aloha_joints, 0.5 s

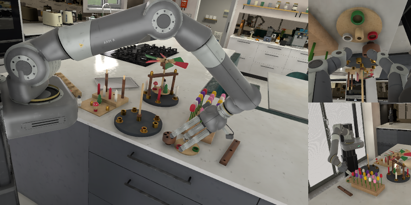R joints 32 58 5 71 -9 93 100, 603 -181 80, -19 54 -82, -96 -28 4, 31, tips 0 -28 176, 30 124 157, 0 26 178, -30 124 157. Torso joints 880. Base. Camera -23 -698 569, 56 71 -43, 82 -56 14
[0.557, 1.021, 0.088, 1.235, -0.160, 1.629, 1.744, 0.20, 0.000, -0.028, 0.176, 0.030, 0.124, 0.157, 0.000, 0.026, 0.178, -0.030, 0.124, 0.157, 0.880, 0.000, 0.000, 0.000]

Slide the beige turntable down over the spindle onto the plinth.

[0.552, 1.056, 0.082, 1.233, -0.141, 1.577, 1.744, 0.21, 0.000, -0.028, 0.176, 0.030, 0.124, 0.157, 0.000, 0.026, 0.178, -0.030, 0.124, 0.157, 0.880, 0.000, 0.000, 0.000]
